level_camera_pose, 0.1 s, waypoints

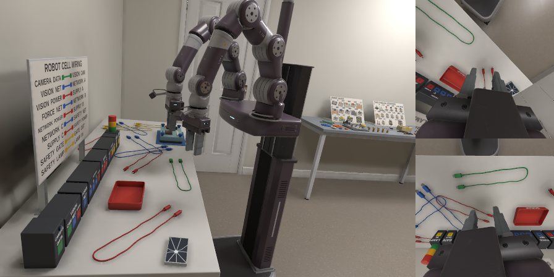R -126 308 1120, 0 100 1, 33 1 -94, 38. L -14 314 877, 0 100 1, 66 0 -75, 38. Base. Camera 1322, 3 29 96, 99 -12 0
R468577530500600501533501406038 L497579469500600501566500425038 B500500500

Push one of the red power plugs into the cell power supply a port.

R468577529500600499537500407038 L496579469500600501566500425035
